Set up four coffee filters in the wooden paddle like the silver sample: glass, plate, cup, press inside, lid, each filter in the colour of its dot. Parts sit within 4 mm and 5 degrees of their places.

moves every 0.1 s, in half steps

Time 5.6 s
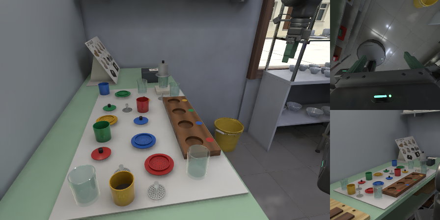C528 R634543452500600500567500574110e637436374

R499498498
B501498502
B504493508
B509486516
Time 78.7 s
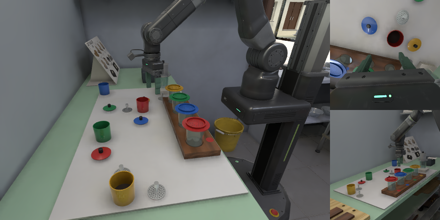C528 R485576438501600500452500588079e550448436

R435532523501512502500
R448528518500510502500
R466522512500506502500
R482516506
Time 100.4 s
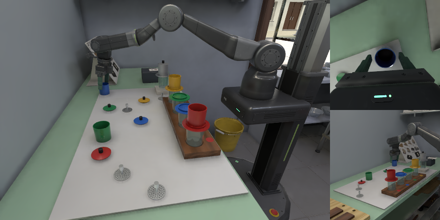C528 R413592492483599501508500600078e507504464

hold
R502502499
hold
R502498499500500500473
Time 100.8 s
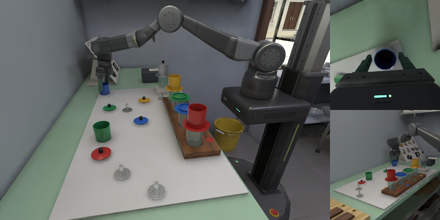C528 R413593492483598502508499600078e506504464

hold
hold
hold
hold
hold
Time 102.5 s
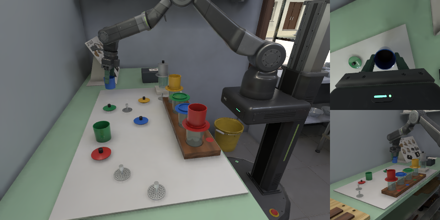C528 R428579479482598502508499600056e518479456

R586482427
R586482427
R588482427
R586482429
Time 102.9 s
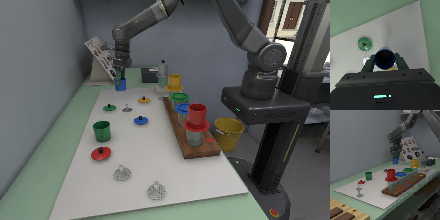C528 R446576463482598502508499600056e530463448

R586482429
R586482429
R586482427
R586482427
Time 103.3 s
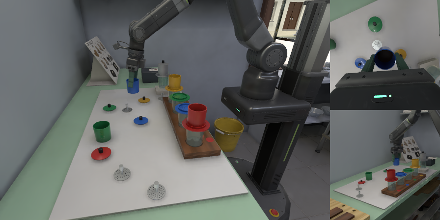C528 R464572448482598502508499600056e543452440

R586482429
R586482429
R586482429
R588482429
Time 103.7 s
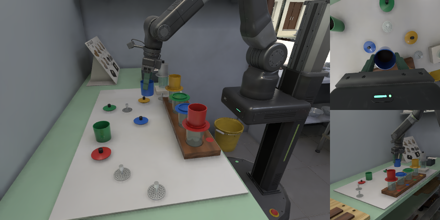C528 R483569432482598502508499600056e557444434

R586484429
R586484429
R586482429
R585482431
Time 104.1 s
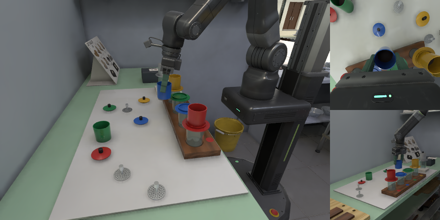C528 R501565416482598502508499600056e571439430

R583486432
R573490440
R562496451
R542504465
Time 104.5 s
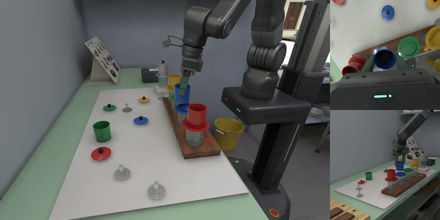C528 R517563403482598502508499600056e582436428

R526508480
R511506490
R504502499
hold
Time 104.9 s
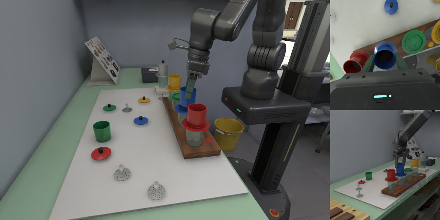C528 R520565400483598502508499600056e583436426

hold
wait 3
R500500502
R499502504
hold
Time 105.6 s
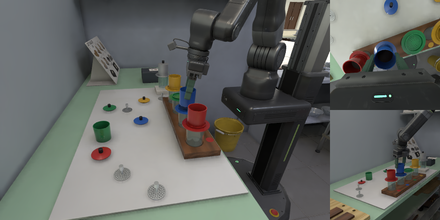C528 R520565401483598502508499600056e582436426

hold
hold
R502506500
R502514500
R501516502
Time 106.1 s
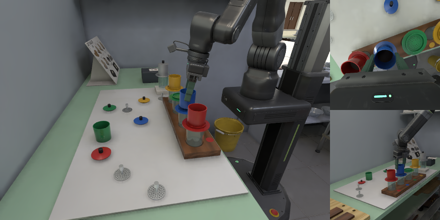C528 R520567401483598502508499600056e581437425

R501514502
R501510502
R502506500500500500522
hold
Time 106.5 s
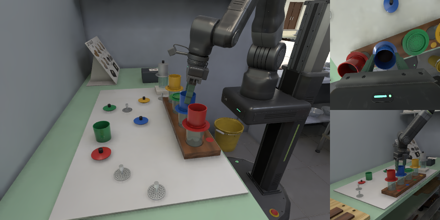C528 R520569401483599502508499600056e580437424

R500500500
R500500502
hold
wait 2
R502474500
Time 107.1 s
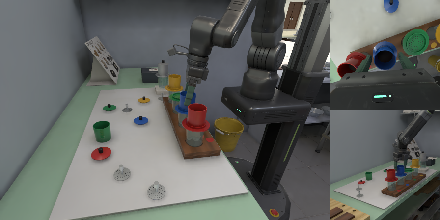C528 R520569401483599502508499600078e580437424

R498448500
R480430497
R456430493499500498500
R429460487499500496500
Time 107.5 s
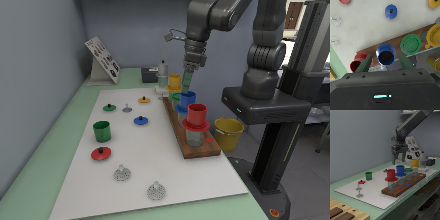C528 R516556400483599502508500600078e585435430

R408496481500500494500
R398522479500502492500
R400530479500502494500
R403534482499500496500
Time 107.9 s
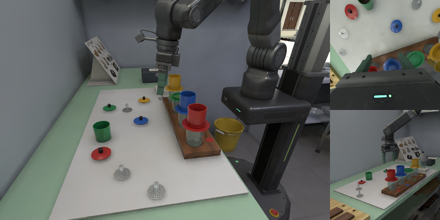C528 R495559395489599501509500600078e568442422

R403534482499500496500
R404534480500500494500
R404534480500500494500
R404532480499500496500
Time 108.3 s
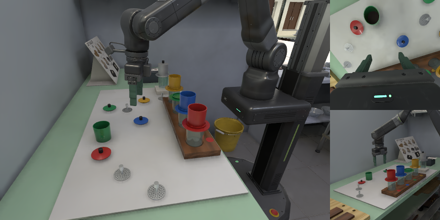C528 R474566391494600501509499600078e549455415

R404532480499500496500
R407536483497500495500
R411540484497500495500
R427540486499500496500
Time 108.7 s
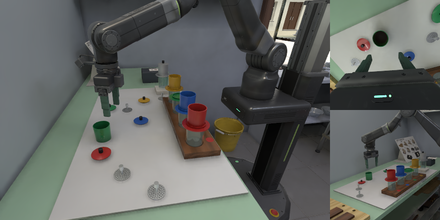C528 R453574387499600500509500600078e533472410

R445538488
R468532494
R486524499
R496512501
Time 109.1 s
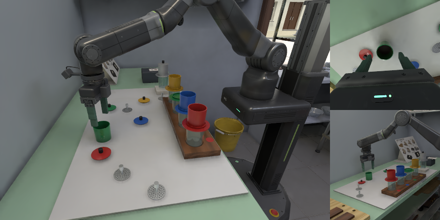C528 R445582385500600500509500600078e526483408

hold
hold
R502498500
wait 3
R504514501499500498500
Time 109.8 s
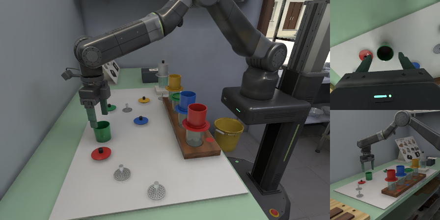C528 R444583385499600500509500600078e525483408

R504528501499498498500
R504538501
R504538501
R503532503
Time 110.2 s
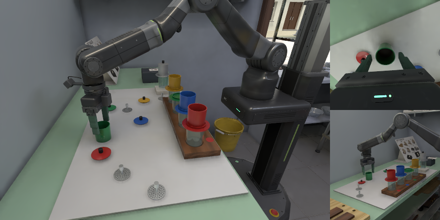C528 R445590385501600500508500600078e523487407

R500520502
R500510502
hold
hold
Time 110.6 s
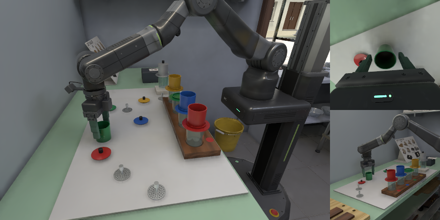C528 R445593385501600500508500600078e522489407

R502498500500500500473
hold
hold
hold
hold
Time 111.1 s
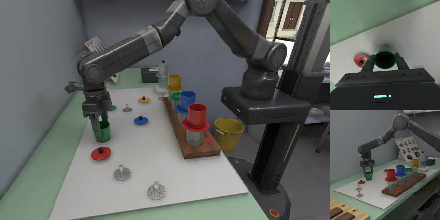C528 R445593385501600500508500600056e522489407

hold
R503498503500500500493
R503498503500500500504
R501498502
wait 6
R502496500
hold
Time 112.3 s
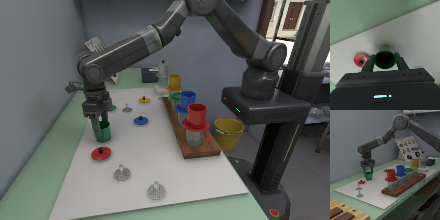C528 R445593385501600500508500600056e523489407

hold
hold
R503474503500500500490
R509448506
R525424516
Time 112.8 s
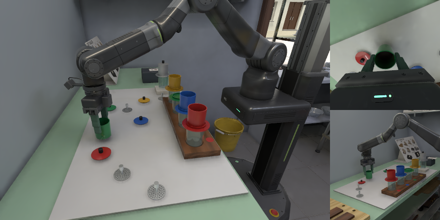C528 R445588385501600500508500600056e524485407

R545420528
R565430539
R579450548
R585466554
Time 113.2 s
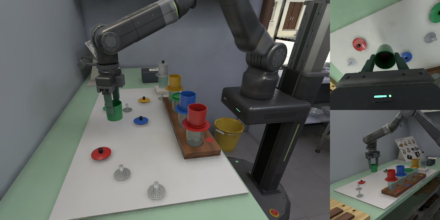C528 R458574393500600500508500600056e535468414

R589476555
R591480556
R591480556
R591480556
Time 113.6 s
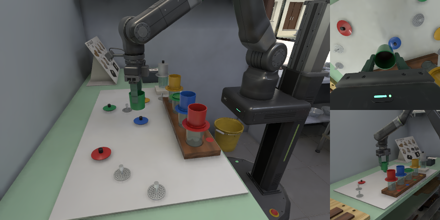C528 R477570404500600500508500600056e548453421

R591480556
R591480556
R591480556
R590480553
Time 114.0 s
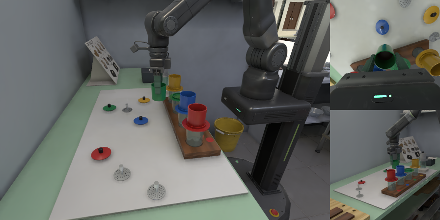C528 R497566416500600500508500600056e562443429

R586482552
R575488545
R563496536
R543504525
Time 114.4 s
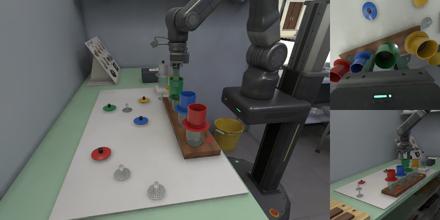C528 R513563426500600500508500600056e575437436

R525508516
R513506507
hold
R502498500
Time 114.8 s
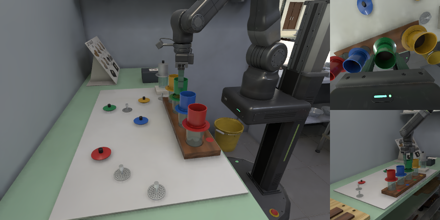C528 R516565428501600500508500600056e576436436

hold
hold
R500510500
R498518500
R498520500
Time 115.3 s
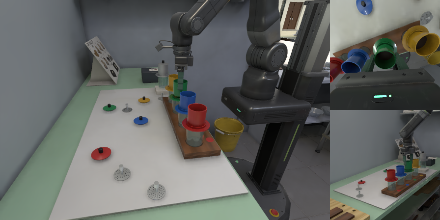C528 R516567428501600500508500600056e574437436

R500516500
R502512500
R502506500500500502522
hold
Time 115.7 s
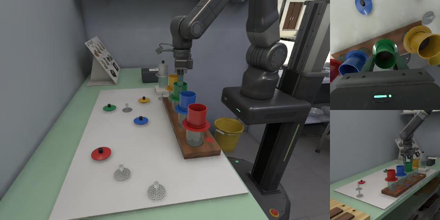C528 R516569428500600500508500600056e572438435

hold
hold
hold
hold
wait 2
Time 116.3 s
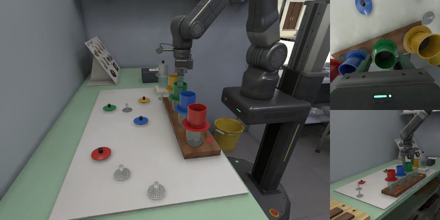C528 R516569428500600500508500600078e572437435

R502476500
R500450500
R498426501
R491420504
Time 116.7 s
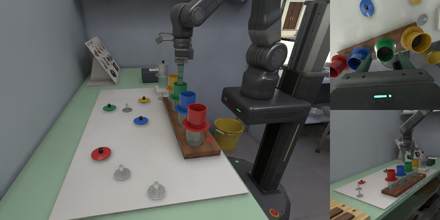C528 R515558428500600500508500600078e579435438

R456450512
R421494518
R402524521
R404532521500500500460
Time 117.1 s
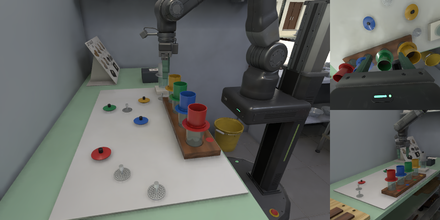C528 R499557432501600500508500600078e572437438

R408534522500500500460
R408534522501500502460
R406534520
R408534521500500502477
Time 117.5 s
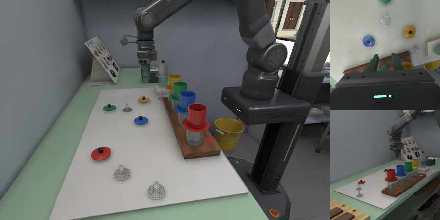C528 R478564436500600500508500600038e553446437

R410538521
R415544520
R423556518
R436564515
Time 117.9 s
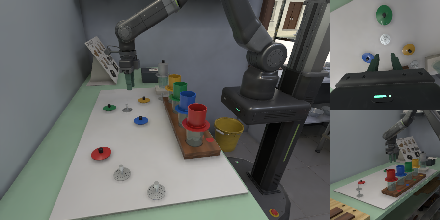C528 R460575440501600500508500600034e536459437

R458564510
R476558504
R491544502501502502500
R498528501
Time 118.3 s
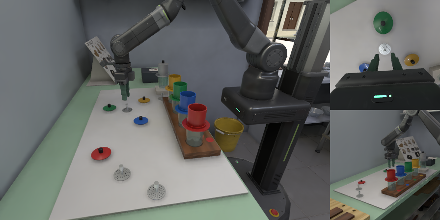C528 R455587441500600500509500600034e527468437

R500512500
R502504499
hold
hold
hold
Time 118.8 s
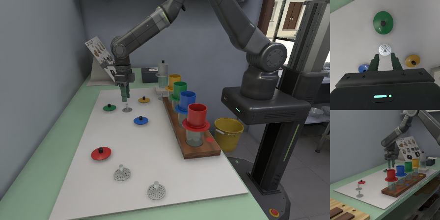C528 R455588441500600500509500600034e526469437

R504518499500498500500
R505538497
R504542499
R504532501
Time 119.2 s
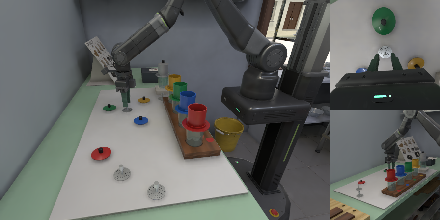C528 R456595441500600500508500600034e524472436

R504518501
hold
hold
R500498500498500500473
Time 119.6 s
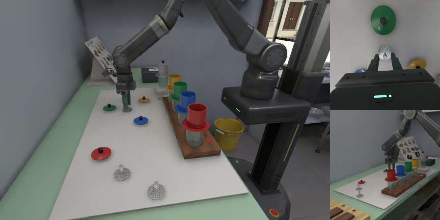C528 R456597441500600500508500600034e523474436

hold
R502498500500500500500
hold
hold
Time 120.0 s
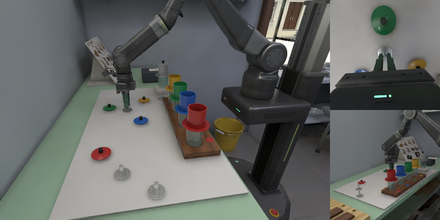C528 R456597441500600500508500600010e523474436

hold
hold
R502498500500500500496
R502498500500500500504
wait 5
R504476501500500500490
R508452502
R523430506
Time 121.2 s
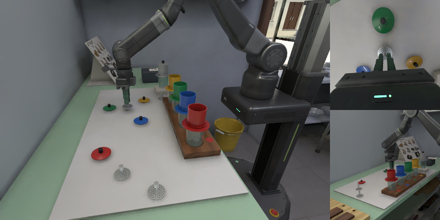C528 R457590441500600500508500600010e525470436

R541420510
R558420514
R570428517
R578436519
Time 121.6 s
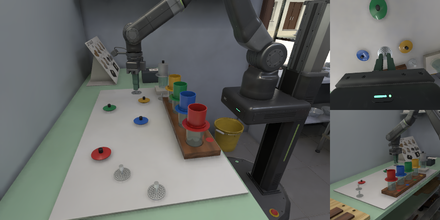C528 R470574444500600500508500600010e538457439

R582440520
R583442521
R583444521
R583446521
